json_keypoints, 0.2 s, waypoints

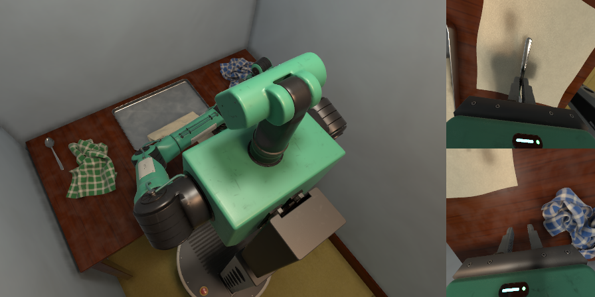R 515 -458 892, 0 0 -100, 100 -1 0, 31. L 414 -184 859, -1 -1 -100, -99 -10 1, 7. Base. Camera -109 282 1996, 36 -34 -87, -57 -82 9
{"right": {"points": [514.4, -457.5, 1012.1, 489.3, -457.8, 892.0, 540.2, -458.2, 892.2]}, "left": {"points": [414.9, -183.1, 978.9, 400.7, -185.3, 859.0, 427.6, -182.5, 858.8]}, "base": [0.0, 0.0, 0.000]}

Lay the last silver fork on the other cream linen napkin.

{"right": {"points": [514.3, -458.1, 1012.7, 489.3, -456.7, 892.7, 540.2, -457.5, 892.8]}, "left": {"points": [415.9, -237.9, 954.4, 406.1, -238.8, 834.4, 426.1, -238.3, 834.4]}, "base": [0.7, -0.8, 0.000]}
